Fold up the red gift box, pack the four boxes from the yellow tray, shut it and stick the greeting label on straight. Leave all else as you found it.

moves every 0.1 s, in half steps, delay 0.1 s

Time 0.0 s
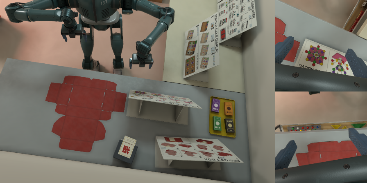C569 R423773434500600500600500504110e349731443 L524780393499600500600501505110e561736458

hold
B501499500
B503495500
B506490499
B509485499
B512480498
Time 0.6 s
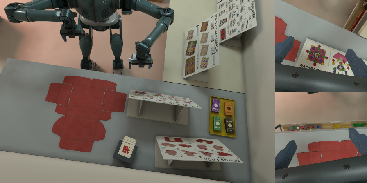C569 R421773433500600500600500504110e347731442 L523780392499600499600501505110e559736457

B515476498
B518472498
B520469498
B521466498
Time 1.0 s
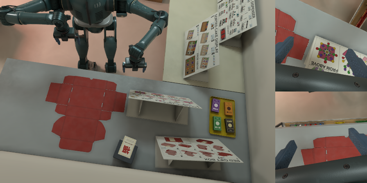C569 R411773426500600500600500504110e338731436 L512780385499600499600501505110e549736450

B522464497
B523462497
B524461497
B524461497
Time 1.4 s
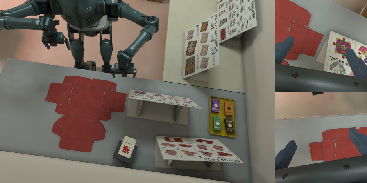C569 R396773417500600500600500503110e323731427 L497780375499600500600501504110e534736439

B524461497
B523462497
B522464498
B520467498
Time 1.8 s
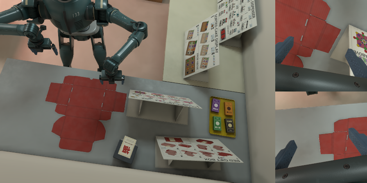C569 R380773406500600500600500502110e306731418 L480780364500600500600500503110e518736428

B519470498
B517473498
B514477498
B511482498
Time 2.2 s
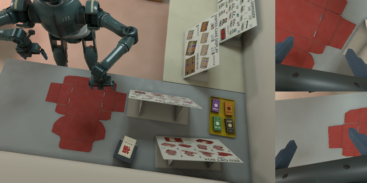C569 R366773398500600500600500502110e293731410 L467780355500600500600500503110e505736419

B508487499
B505492500
hold
hold
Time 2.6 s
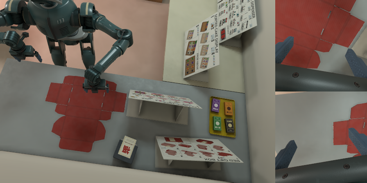C569 R360773394500600500600500501110e287731407 L460780351500600500600500502110e499736415

hold
R498520476500502500486 L512516490498502496486
R493542450500504500472 L522534478494504492472
R491554436500506500500 L529544471492504490500
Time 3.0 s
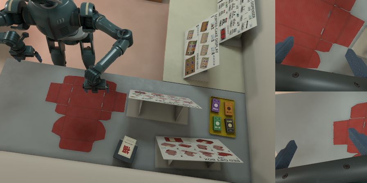C569 R360774393500600500600500501106e287731406 L461781351500600499600500502107e499737415

R491554436500504500471 L529542471492504490470
R493552436500504500500 L529540473492504490500
R493552436498504500475 L529542471492504490474
R491554436498506500500e510520488 L529542471492504490500
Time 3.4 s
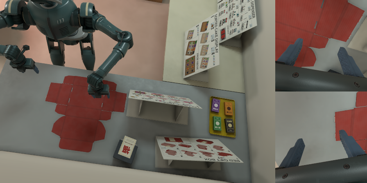C569 R359785380500600501600500498070e287738403 L467790345507600494600492499071e499740414

R493552438498506500478 L529542471492504490477
R493552438 L527540473492504490500
R493552436500504500480 L527542473492504490480
R491552436500506500500 L527542471492504490500
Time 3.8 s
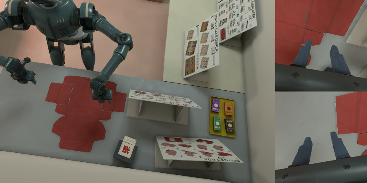C569 R357796367500600500600500494039e289743400 L473799339514598488599485497039e499743413

R491552436498506500481 L529542471492506490481
R491552436498504500500 L529540471490506490500
R493552438498504500484 L529540473490504492484
R493546444498504500500 L526536475492502492500
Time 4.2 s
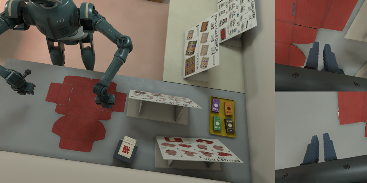C569 R356807353500600501600500490011e294749396 L479807333521596481597478494011e499747411

R495538454498504500500 L522530480494502492500
R495522472 L512516488
hold
hold
